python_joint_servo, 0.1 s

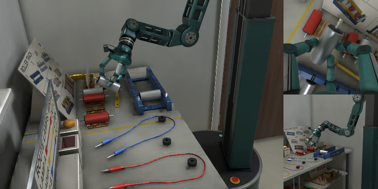R joints -20 11 100 47 -77 85, 503 258 132, 48 29 -83, 31 -94 -15, 37, tips 0 -40 153, 18 10 148, -18 10 148. Torso joints 665. Base. Camera 277 1278 603, 8 -88 -46, -100 -7 -5
arm.servo_j([-0.356, 0.189, 1.751, 0.826, -1.347, 1.491])
arm.gripper.move(0.037)
arm.move_thumb(0.000, -0.040, 0.153)
arm.move_index(0.018, 0.010, 0.148)
arm.move_middle(-0.018, 0.010, 0.148)
torso.move(0.665)
base.move(0.000, 0.000, 0.000)

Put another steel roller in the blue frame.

arm.servo_j([-0.288, -0.031, 1.950, 0.911, -1.295, 1.339])
arm.gripper.move(0.022)
arm.move_thumb(0.000, -0.018, 0.146)
arm.move_index(0.010, 0.005, 0.144)
arm.move_middle(-0.010, 0.005, 0.144)
